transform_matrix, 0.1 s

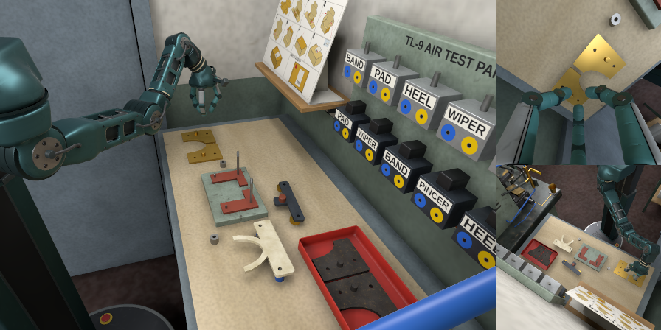R 304 565 154, 1 -1 -100, -85 -52 0, 27, tips 0 -21 152, 19 11 152, -19 11 152. Base. Camera 519 -482 655, -5 82 -57, 100 7 1
matrix: 0.523 -0.852 0.006 0.304 -0.852 -0.523 -0.006 0.565 0.008 -0.002 -1.000 0.154; gripper: 0.027; thumb: 0.000 -0.021 0.152; index: 0.019 0.011 0.152; middle: -0.019 0.011 0.152
base: 0.000 0.000 0.000

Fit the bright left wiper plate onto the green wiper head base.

matrix: 0.560 -0.829 -0.001 0.270 -0.829 -0.560 0.000 0.600 0.000 0.001 -1.000 0.142; thumb: 0.000 -0.021 0.151; middle: -0.018 0.011 0.153
